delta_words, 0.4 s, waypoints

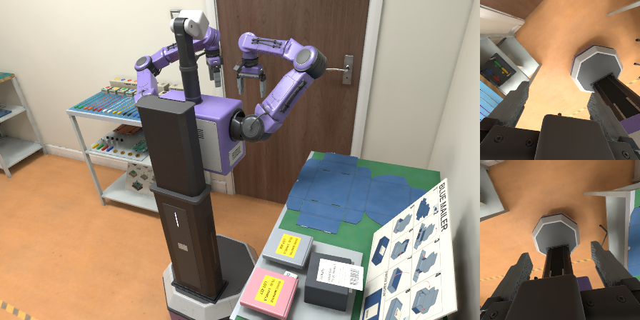R 12 594 1432, 0 100 0, 89 0 -46, 94. L -162 604 1629, 0 100 -1, 30 -1 -95, 94. Base. Camera 1641, -4 55 84, 100 7 0

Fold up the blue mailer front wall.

R left 1 up 1 near 2 tipaway 0 L left 1 up 1 near 2 tipaway 0 B499500475
